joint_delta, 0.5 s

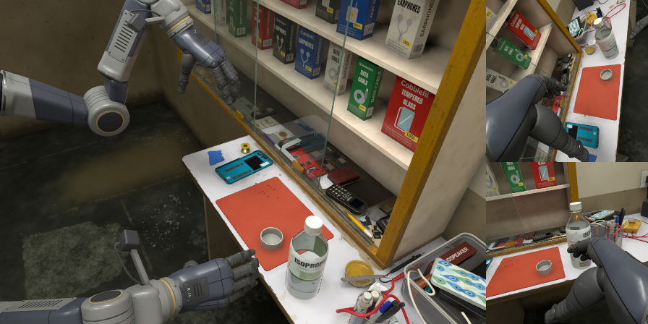R joints 53 -23 -23 126 44 -56 -4, 435 -200 112, 53 57 -63, 83 -49 26, 96, tips 15 -12 123, 21 106 124, 4 106 126, -13 107 121, -28 105 102. L joints 1 67 -7 82 37 -115 -22, 548 85 297, 0 0 -100, -63 78 0, 96, tips 15 12 123, 21 -106 124, 4 -106 125, -13 -107 122, -28 -104 102. Torso joints 497. Camera 263 -586 699, 38 67 -63, 87 -49 0

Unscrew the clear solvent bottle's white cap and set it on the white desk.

R555483600403768539425500t500500500i500500500m500500500r500499500l500499500 L500499500501500500500500
